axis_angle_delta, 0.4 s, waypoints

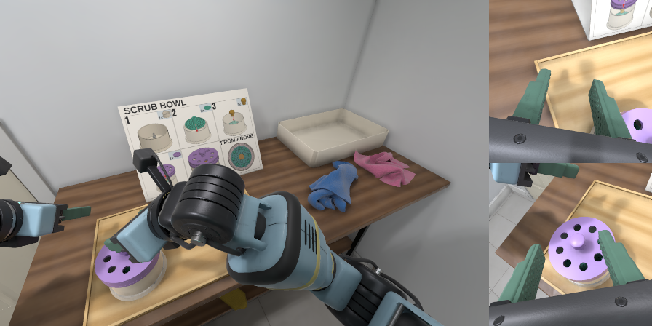R 440 173 998, 32 73 -60, 89 -45 -7, 58. L 529 339 952, 72 -11 -69, -15 -99 0, 42. Base. Camera 208 -6 1303, 80 -6 -60, -7 -100 0

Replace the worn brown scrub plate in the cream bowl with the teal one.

right position: -0.2 -0.5 0.8; rotation: -0.84 0.51 0.19 0.1
left position: 0.0 0.0 0.0
base: 0.0 0.0 0.0
